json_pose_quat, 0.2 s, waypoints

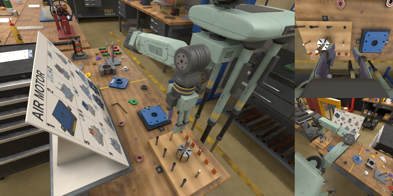R 533 236 115, 0 0 -100, -1 -100 0, 50. Base. Camera 812 504 524, -39 -66 -64, -89 46 7
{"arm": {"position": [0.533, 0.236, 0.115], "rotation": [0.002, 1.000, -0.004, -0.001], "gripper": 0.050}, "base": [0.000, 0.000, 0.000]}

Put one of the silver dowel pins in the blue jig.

{"arm": {"position": [0.535, 0.238, 0.093], "rotation": [0.000, 1.000, 0.000, 0.000], "gripper": 0.024}}
